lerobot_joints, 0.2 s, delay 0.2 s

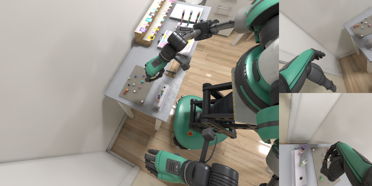R joints 48 25 -47 118 38 -87 25, 455 4 963, 1 1 -100, 81 59 1, 2, tips 18 34 106, 19 58 108, 7 43 67, -10 41 60, -21 40 54. L joints -4 42 35 143 54 -102 16, 356 347 1017, 0 0 -100, -100 0 0, 96, tips 15 12 123, 21 -106 124, 4 -106 125, -13 -107 122, -28 -104 102. Torso joints 269. Base. Camera 405 320 1537, 17 -36 -92, -97 -22 -10
{"right_j1.pos": 48.4, "right_j2.pos": 25.5, "right_j3.pos": -47.0, "right_j4.pos": 117.9, "right_j5.pos": 38.5, "right_j6.pos": -87.3, "right_j7.pos": 25.5, "right_grip.pos": 2, "right_thumb_x.pos": 18.0, "right_thumb_y.pos": 33.7, "right_thumb_z.pos": 106.3, "right_index_x.pos": 18.6, "right_index_y.pos": 57.6, "right_index_z.pos": 107.5, "right_middle_x.pos": 6.6, "right_middle_y.pos": 43.4, "right_middle_z.pos": 66.6, "right_ring_x.pos": -9.7, "right_ring_y.pos": 41.0, "right_ring_z.pos": 59.9, "right_little_x.pos": -21.3, "right_little_y.pos": 40.5, "right_little_z.pos": 54.2, "left_j1.pos": -4.3, "left_j2.pos": 41.6, "left_j3.pos": 35.3, "left_j4.pos": 142.8, "left_j5.pos": 54.0, "left_j6.pos": -101.7, "left_j7.pos": 15.9, "left_grip.pos": 100, "left_thumb_x.pos": 15.0, "left_thumb_y.pos": 12.0, "left_thumb_z.pos": 123.1, "left_index_x.pos": 21.1, "left_index_y.pos": -105.7, "left_index_z.pos": 124.2, "left_middle_x.pos": 4.0, "left_middle_y.pos": -106.2, "left_middle_z.pos": 125.3, "left_ring_x.pos": -12.6, "left_ring_y.pos": -106.9, "left_ring_z.pos": 121.5, "left_little_x.pos": -28.2, "left_little_y.pos": -104.4, "left_little_z.pos": 102.2, "t1.pos": 268.6, "forward.pos": 0.0, "left.pos": 0.0, "turn_left.pos": 0.0}

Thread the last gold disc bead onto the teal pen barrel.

{"right_j1.pos": 47.8, "right_j2.pos": 20.5, "right_j3.pos": -52.3, "right_j4.pos": 125.2, "right_j5.pos": 27.7, "right_j6.pos": -98.5, "right_j7.pos": 42.0, "right_grip.pos": 0, "right_thumb_x.pos": 18.2, "right_thumb_y.pos": 36.0, "right_thumb_z.pos": 105.1, "right_index_x.pos": 19.3, "right_index_y.pos": 55.5, "right_index_z.pos": 106.2, "right_middle_x.pos": 6.6, "right_middle_y.pos": 43.3, "right_middle_z.pos": 67.2, "right_ring_x.pos": -9.8, "right_ring_y.pos": 41.3, "right_ring_z.pos": 59.7, "right_little_x.pos": -20.9, "right_little_y.pos": 40.5, "right_little_z.pos": 54.2, "left_j1.pos": -4.3, "left_j2.pos": 41.7, "left_j3.pos": 35.2, "left_j4.pos": 142.8, "left_j5.pos": 54.0, "left_j6.pos": -101.7, "left_j7.pos": 16.0, "left_grip.pos": 100, "left_thumb_x.pos": 15.0, "left_thumb_y.pos": 12.0, "left_thumb_z.pos": 123.1, "left_index_x.pos": 21.1, "left_index_y.pos": -105.7, "left_index_z.pos": 124.2, "left_middle_x.pos": 4.0, "left_middle_y.pos": -106.2, "left_middle_z.pos": 125.3, "left_ring_x.pos": -12.6, "left_ring_y.pos": -106.9, "left_ring_z.pos": 121.5, "left_little_x.pos": -28.2, "left_little_y.pos": -104.4, "left_little_z.pos": 102.2, "t1.pos": 268.6, "forward.pos": 0.1, "left.pos": 0.1, "turn_left.pos": 0.0}
